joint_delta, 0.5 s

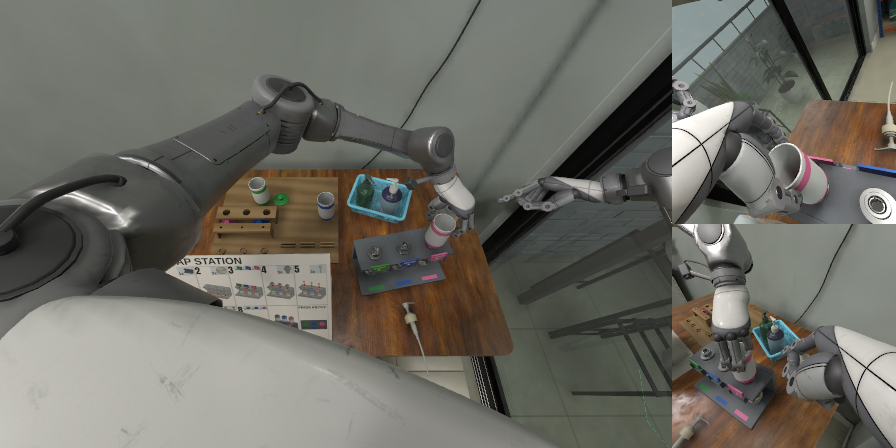R joints 35 44 -21 85 93 -84 -9, 617 -262 301, -47 33 -82, 68 73 -10, 0, tips 27 85 103, 30 114 134, 5 43 70, -11 40 63. L joints 72 22 -93 61 -53 45 106, 577 -102 230, -1 -1 -100, 25 97 -1, 50, tips 13 -16 134, 25 -82 135, 7 -82 135, -11 -47 60. Torso joints 913. Base. Head 22 58. Camera 120 23 847, 49 20 -85, 37 -93 0

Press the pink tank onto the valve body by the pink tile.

R504498499491500498496500t500500499i500504498m500500500r500500501 L489489499478502503484484t503465492i498517497m500517495r500500500 T499 B500500500
